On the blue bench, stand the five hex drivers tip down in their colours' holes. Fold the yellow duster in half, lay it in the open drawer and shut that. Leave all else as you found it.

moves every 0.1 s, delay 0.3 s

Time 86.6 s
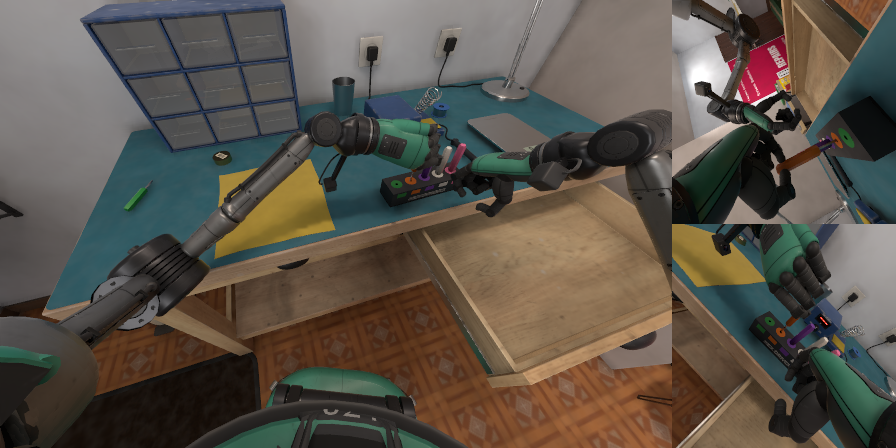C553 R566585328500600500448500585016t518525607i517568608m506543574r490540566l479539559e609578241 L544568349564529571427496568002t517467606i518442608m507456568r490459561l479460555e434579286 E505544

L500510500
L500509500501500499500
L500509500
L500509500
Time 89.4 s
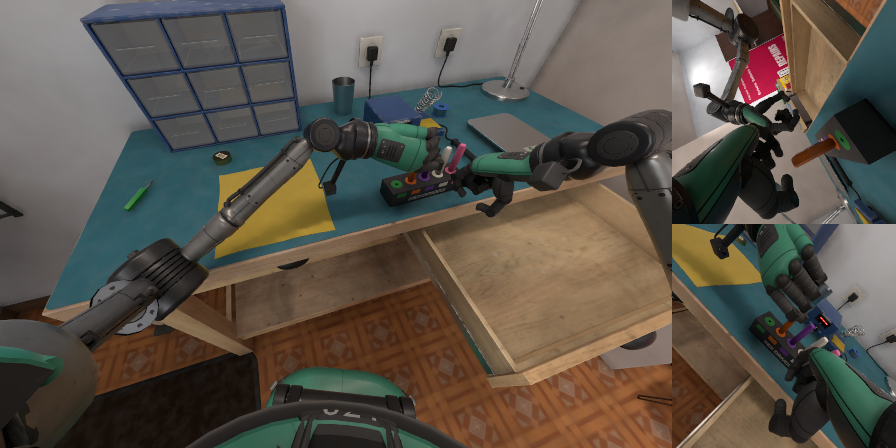C553 R566585328500600500448500585016t518525607i517568608m506543574r490540566l479539559e609578241 L542566349562528573424498565015t517474606i517431607m507456574r490460566l479461560e431579286 E505544

L462503495489472504500e493511487
L462504496489471503500e499513487
L463504496488472502500
L463505496488472501500
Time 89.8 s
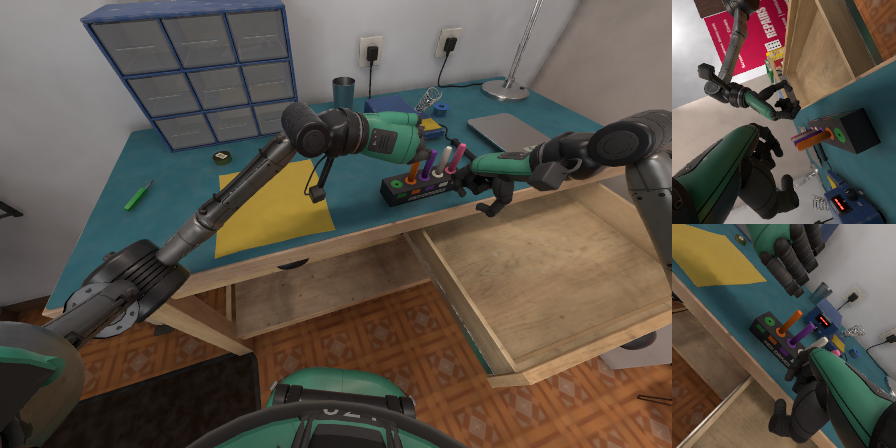C553 R566585328500600500448500585016t518525607i517568608m506543574r490540566l479539559e609578241 L526565347529543585406498533016t517474606i517431607m507456574r490460566l479461560e425581282 E505544

L462505497488472500500
L462505497487472499500
L462505497487472498500
L462506497488472497500
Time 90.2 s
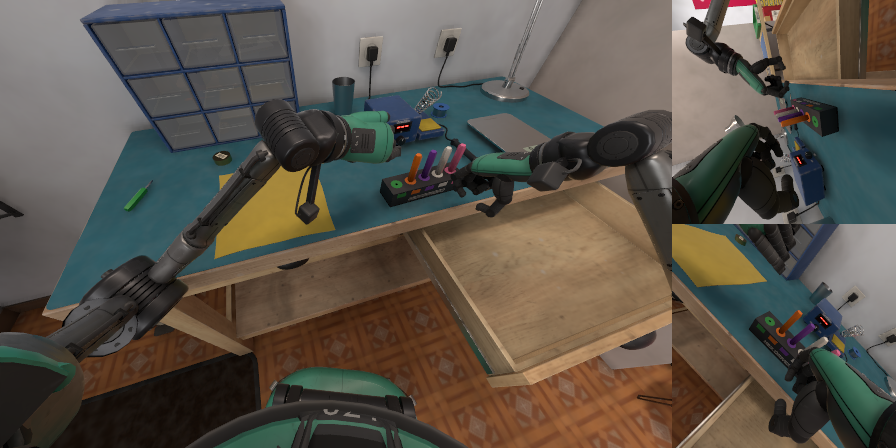C553 R566585328500600500448500585016t518525607i517568608m506543574r490540566l479539559e609578241 L511567346498556583400499499016t517474606i517431607m507456574r490460566l479461560e425584278 E505544

L461506498489472496500
L461506498489472495500
L461505498489472494500
L461505498490472493500
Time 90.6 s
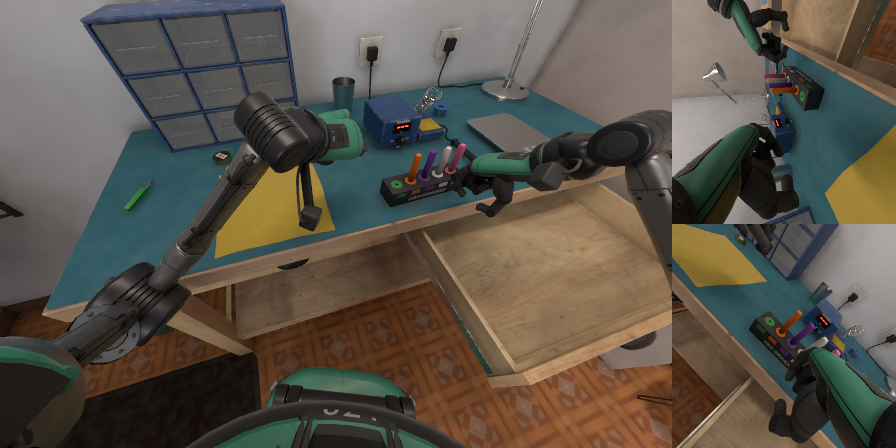C553 R566585328500600500448500585016t518525607i517568608m506543574r490540566l479539559e609578241 L493569344470569566409499459016t517474606i517431607m507456574r490460566l479461560e426586277 E505544

L460506498491472492500
L459506498492472491500
L459506498493472490500
L459506498494473490500
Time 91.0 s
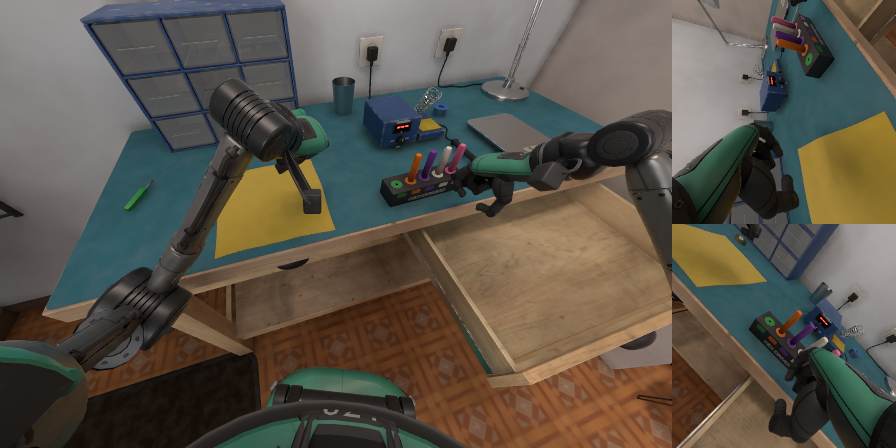C553 R566585328500600500448500585016t518525607i517568608m506543574r490540566l479539559e609578241 L473572342456582536436500423016t517474606i517431607m507456574r490460566l479461560e426587275 E505544

L459506498495473490500
L460506498496475490500
L463506498497476490500e488500494
L463506498498476490500e463487495
